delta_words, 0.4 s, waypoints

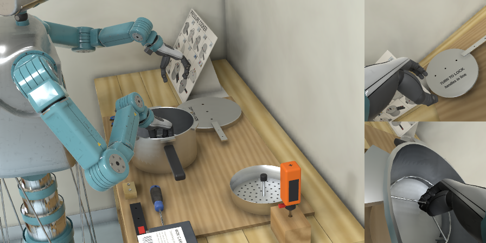R -136 946 1625, 0 100 -1, 84 1 54, 0, tips 17 46 122, 25 54 126, 5 48 123. L -87 828 1934, 0 100 0, -95 0 -30, 59, tips 15 -10 125, 21 -84 126, 4 -85 125. Base. Camera 994, -3 46 88, 100 7 0

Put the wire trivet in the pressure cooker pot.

R up 1 open 11t499489501i500508500m501512502 L right 0 open 1t500500500i500500500m500500500 B500500500
